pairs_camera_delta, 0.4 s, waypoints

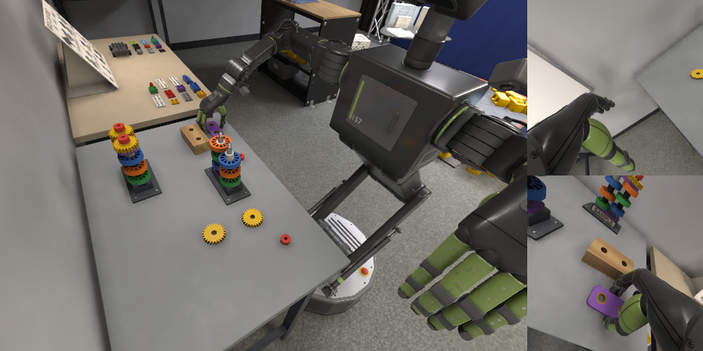R -188 -182 933, -7 70 71, -88 29 -38, 43, tips 15 16 124, 24 74 126, 6 76 125, -10 40 66, -21 39 59. L 203 103 278, -7 70 71, 84 -34 41, 96, tips 15 12 123, 21 -106 124, 4 -106 125, -13 -107 122, -28 -104 102. Base. Camera 565, 7 -70 -71

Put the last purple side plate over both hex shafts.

R: position x=+2 y=+1 z=+3 rotation rx=+0.3 ry=+0.3 rz=-0.3 grip=-18 thumb thumb_x=+1 thumb_y=+12 thumb_z=-2 index index_x=-1 index_y=-6 index_z=-1 middle middle_x=+0 middle_y=-5 middle_z=-1 ring ring_x=+0 ring_y=+0 ring_z=-3 little little_x=+1 little_y=+0 little_z=-3 | L: position x=+0 y=+0 z=+0 rotation rx=+0.1 ry=+0.0 rz=+0.0 | base forward=+0 left=+0 turn_left=+0.0
